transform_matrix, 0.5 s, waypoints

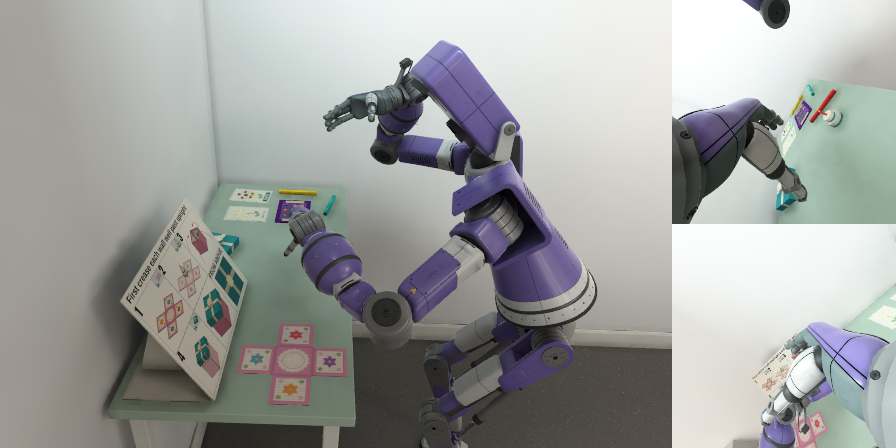R 430 30 1306, 17 96 -23, 96 -22 -19, 96, tips 15 -12 123, 21 106 124, 4 106 125, -13 107 122. L 556 69 972, 50 -31 -81, 0 94 -35, 96, tips 15 12 123, 21 -106 124, 4 -106 125, -13 -107 122. Base. Camera 216 1136 1653, 18 -85 -50, -97 -23 5
right matrix: 0.232 0.957 0.174 0.430 0.186 -0.219 0.958 0.030 0.955 -0.190 -0.229 1.306; gripper: 0.096; thumb: 0.015 -0.012 0.123; index: 0.021 0.106 0.124; middle: 0.004 0.106 0.125; ring: -0.013 0.107 0.122
left matrix: -0.866 0.002 0.500 0.556 -0.175 0.935 -0.308 0.069 -0.469 -0.354 -0.809 0.972; gripper: 0.096; thumb: 0.015 0.012 0.123; index: 0.021 -0.106 0.124; middle: 0.004 -0.106 0.125; ring: -0.013 -0.107 0.122
base: 0.000 0.000 0.000

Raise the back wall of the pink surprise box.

right matrix: 0.232 0.957 0.175 0.429 0.187 -0.220 0.957 0.031 0.955 -0.190 -0.230 1.306
left matrix: -0.866 0.002 0.501 0.556 -0.176 0.935 -0.309 0.070 -0.469 -0.355 -0.809 0.973
base: -0.029 0.059 0.061
